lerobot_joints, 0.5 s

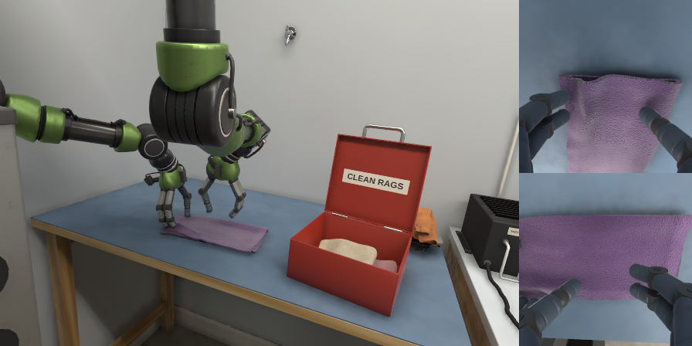R joints -11 1 85 40 -86 88, 445 -79 78, 0 0 -100, 18 -98 0, 51, tips 0 -35 146, 12 34 147, -12 34 147. L joints -26 -9 87 -16 -41 -135, 422 46 33, -2 -22 -98, 99 10 -4, 74, tips 0 45 145, 12 -46 146, -12 -46 146. Torso joints 796. Base. Camera -257 -481 397, 89 38 -25, 41 -91 7
{"right_j1.pos": -11.1, "right_j2.pos": 1.1, "right_j3.pos": 84.8, "right_j4.pos": 39.8, "right_j5.pos": -86.5, "right_j6.pos": 88.1, "right_grip.pos": 41, "right_thumb_x.pos": 0.0, "right_thumb_y.pos": -34.8, "right_thumb_z.pos": 145.8, "right_index_x.pos": 11.5, "right_index_y.pos": 33.6, "right_index_z.pos": 146.7, "right_middle_x.pos": -11.5, "right_middle_y.pos": 33.6, "right_middle_z.pos": 146.7, "left_j1.pos": -26.0, "left_j2.pos": -9.1, "left_j3.pos": 87.1, "left_j4.pos": -16.3, "left_j5.pos": -41.2, "left_j6.pos": -134.6, "left_grip.pos": 59, "left_thumb_x.pos": 0.0, "left_thumb_y.pos": 45.3, "left_thumb_z.pos": 145.2, "left_index_x.pos": 11.5, "left_index_y.pos": -46.1, "left_index_z.pos": 146.4, "left_middle_x.pos": -11.5, "left_middle_y.pos": -45.7, "left_middle_z.pos": 146.4, "t1.pos": 796.3, "forward.pos": 0.0, "left.pos": 0.0, "turn_left.pos": 0.0}

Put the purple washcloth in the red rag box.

{"right_j1.pos": -13.1, "right_j2.pos": 2.8, "right_j3.pos": 78.8, "right_j4.pos": 40.2, "right_j5.pos": -81.8, "right_j6.pos": 86.8, "right_grip.pos": 41, "right_thumb_x.pos": 0.0, "right_thumb_y.pos": -35.1, "right_thumb_z.pos": 145.8, "right_index_x.pos": 11.5, "right_index_y.pos": 34.0, "right_index_z.pos": 146.8, "right_middle_x.pos": -11.5, "right_middle_y.pos": 34.0, "right_middle_z.pos": 146.7, "left_j1.pos": -24.5, "left_j2.pos": -8.4, "left_j3.pos": 87.0, "left_j4.pos": -13.5, "left_j5.pos": -40.9, "left_j6.pos": -137.1, "left_grip.pos": 55, "left_thumb_x.pos": 0.0, "left_thumb_y.pos": 43.9, "left_thumb_z.pos": 145.3, "left_index_x.pos": 11.5, "left_index_y.pos": -43.1, "left_index_z.pos": 146.4, "left_middle_x.pos": -11.5, "left_middle_y.pos": -42.8, "left_middle_z.pos": 146.5, "t1.pos": 796.3, "forward.pos": -0.1, "left.pos": 0.1, "turn_left.pos": 0.0}
